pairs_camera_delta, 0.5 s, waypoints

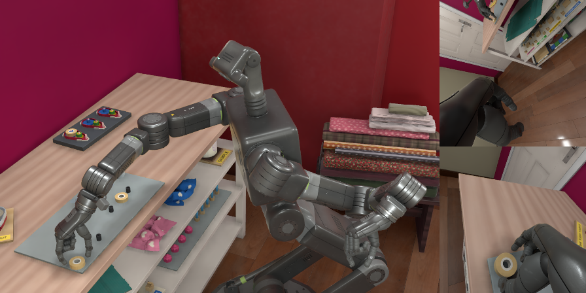R -401 307 1628, 11 93 34, -89 24 -38, 33, tips 15 14 124, 15 80 125, 6 43 74, -10 40 66, -21 39 60. L 358 295 1496, -3 99 11, 100 4 -9, 12, tips 15 -27 124, 16 -65 126, 7 -44 74, -10 -40 66, -21 -39 59. Base. Camera 1941, -1 -86 -51

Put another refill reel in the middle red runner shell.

R: position x=+1 y=+11 z=+5 rotation rx=+0.3 ry=+0.5 rz=+0.5 grip=-1 thumb thumb_x=+0 thumb_y=+2 thumb_z=+0 index index_x=+0 index_y=-1 index_z=+0 middle middle_x=+0 middle_y=+0 middle_z=-2 ring ring_x=+0 ring_y=+0 ring_z=+0 little little_x=+0 little_y=+0 little_z=+0 | L: position x=+0 y=+0 z=+0 grip=-1 thumb thumb_x=+0 thumb_y=+0 thumb_z=+0 index index_x=+0 index_y=+0 index_z=+0 middle middle_x=+0 middle_y=+0 middle_z=-1 ring ring_x=+0 ring_y=+0 ring_z=+0 little little_x=+1 little_y=+0 little_z=-1 | base forward=+0 left=+0 turn_left=+0.0
